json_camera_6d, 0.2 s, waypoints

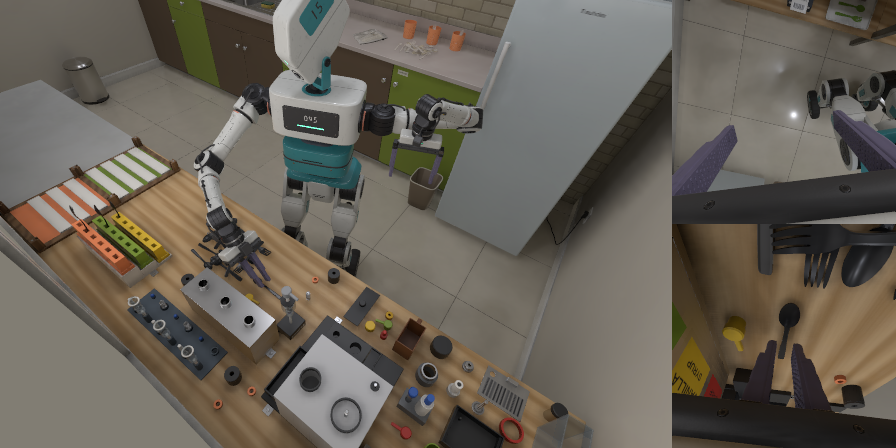R -245 191 1125, 43 81 40, 60 -59 55, 20. L 262 -169 1171, -4 66 75, -97 -20 13, 128. Base. Camera 1016, 4 -66 -75
{"right": {"position": [-0.245, 0.191, 1.125], "rotation": [-0.677, 0.001, 0.736, 0.596, -0.586, 0.549], "gripper": 0.020}, "left": {"position": [0.262, -0.169, 1.171], "rotation": [-0.238, 0.719, -0.653, -0.970, -0.203, 0.130], "gripper": 0.128}, "base": [0.000, 0.000, 0.000]}

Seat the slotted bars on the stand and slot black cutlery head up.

{"right": {"position": [-0.245, 0.202, 1.136], "rotation": [-0.684, -0.003, 0.730, 0.591, -0.588, 0.552], "gripper": 0.020}, "left": {"position": [0.262, -0.168, 1.171], "rotation": [-0.238, 0.719, -0.653, -0.971, -0.203, 0.130], "gripper": 0.128}, "base": [0.000, 0.000, 0.000]}
